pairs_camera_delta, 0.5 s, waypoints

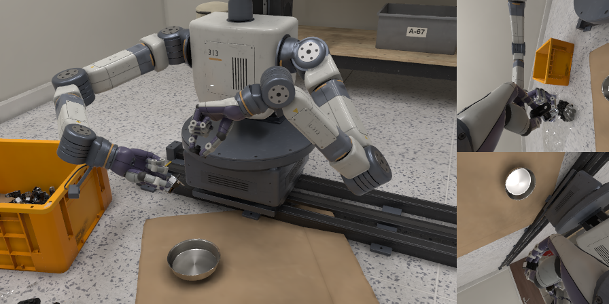R -135 75 986, 87 29 -39, 35 20 92, 12, tips 14 30 124, 23 53 125, 7 62 125, -10 43 56, -22 42 51. L -67 -9 979, -50 87 2, 75 44 -49, 9, tips 15 -30 124, 15 -63 126, 6 -44 67, -10 -42 59, -21 -40 54. Base. Camera 885, -3 -88 -48

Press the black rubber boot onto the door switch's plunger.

R: position x=+9 y=-1 z=-5 rotation rx=+1.0 ry=+5.5 rz=-1.8 grip=-12 thumb thumb_x=+2 thumb_y=+16 thumb_z=-5 index index_x=-1 index_y=-7 index_z=-3 middle middle_x=-1 middle_y=-7 middle_z=-3 ring ring_x=+0 ring_y=+0 ring_z=+0 little little_x=+1 little_y=-1 little_z=+1 | L: position x=-23 y=+37 z=-4 rotation rx=-0.1 ry=-0.1 rz=+0.3 grip=-9 thumb thumb_x=+0 thumb_y=-7 thumb_z=-2 index index_x=+1 index_y=+8 index_z=-2 middle middle_x=+0 middle_y=+0 middle_z=+0 ring ring_x=+0 ring_y=+0 ring_z=+0 little little_x=+0 little_y=+0 little_z=+0 | base forward=+0 left=+0 turn_left=+0.0
